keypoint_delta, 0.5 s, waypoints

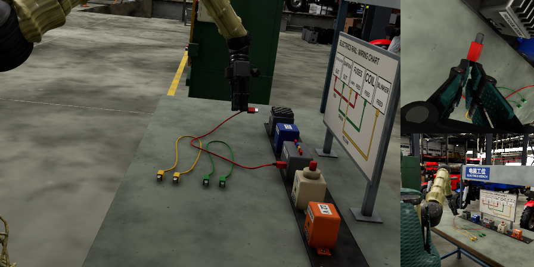R 173 397 1531, 8 89 -44, 20 -45 -87, 7. Camera 477, 3 32 95, 100 -9 0

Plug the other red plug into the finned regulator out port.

R528564522479413386468402413
